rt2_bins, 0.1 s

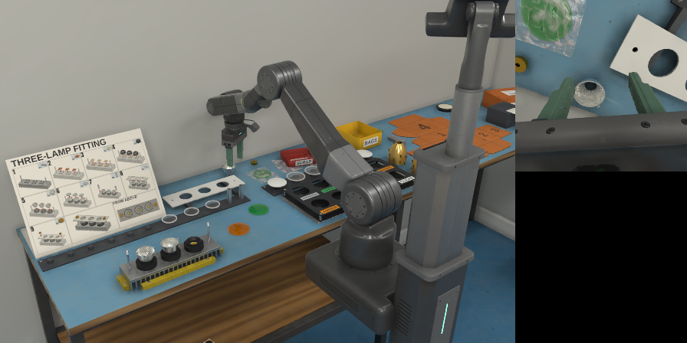R 755 -16 79, -1 0 -100, -50 87 0, 66. Base. Camera -808 946 975, 74 -50 -46, -56 -83 -1

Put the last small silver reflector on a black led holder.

0 138 128 124 128 128 128 103 128 128 128
